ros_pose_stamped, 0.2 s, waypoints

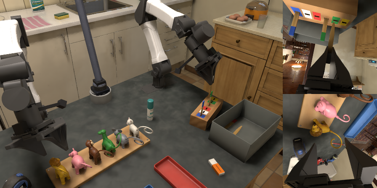R 324 -299 125, 53 3 -85, 59 71 39, 75. L 342 338 147, 71 24 -67, -32 95 0, 11. Camera 852 -360 637, -68 47 -56, 57 82 0
right_pose: {position: {x: 0.3237, y: -0.2986, z: 0.1254}, orientation: {x: 0.366, y: 0.889, z: 0.117, w: 0.250}}
right_gripper: {position: 0.0750}
left_pose: {position: {x: 0.3421, y: 0.3379, z: 0.1465}, orientation: {x: -0.149, y: 0.901, z: 0.065, w: 0.403}}
left_gripper: {position: 0.0111}

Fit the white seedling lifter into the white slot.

right_pose: {position: {x: 0.3237, y: -0.2985, z: 0.1255}, orientation: {x: 0.366, y: 0.889, z: 0.117, w: 0.250}}
left_pose: {position: {x: 0.3421, y: 0.3204, z: 0.1498}, orientation: {x: -0.148, y: 0.901, z: 0.066, w: 0.403}}
left_gripper: {position: 0.0011}
